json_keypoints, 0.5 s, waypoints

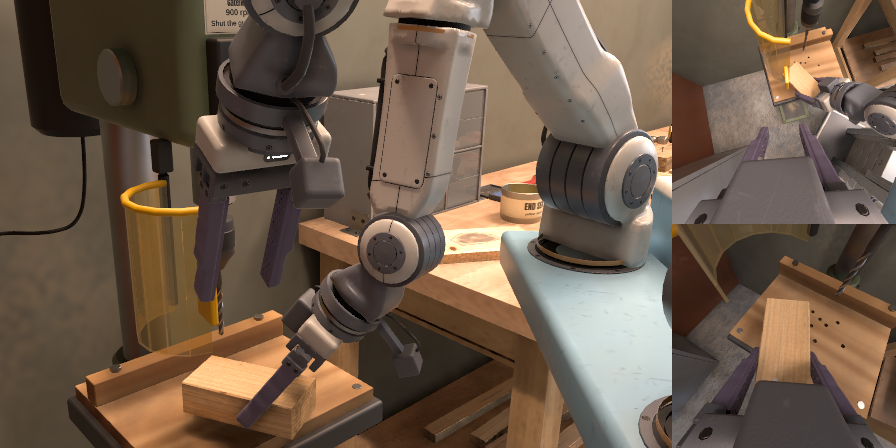R 645 -50 52, 57 -18 -80, -31 -95 -1, 65. L 635 105 259, 23 -33 -91, -82 -57 0, 44. Camera 535 583 463, 5 -95 -32, -100 -6 1
{"right": {"points": [576.3, -28.4, 147.8, 658.0, -9.6, 52.1, 631.7, -90.1, 51.2]}, "left": {"points": [608.0, 145.2, 368.7, 609.1, 87.0, 259.0, 661.7, 123.3, 258.9]}}

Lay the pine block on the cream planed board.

{"right": {"points": [550.6, -111.5, 165.0, 620.5, -148.5, 67.3, 558.5, -190.2, 67.3]}, "left": {"points": [607.9, 145.2, 368.7, 609.0, 87.0, 259.0, 661.6, 123.3, 258.9]}}
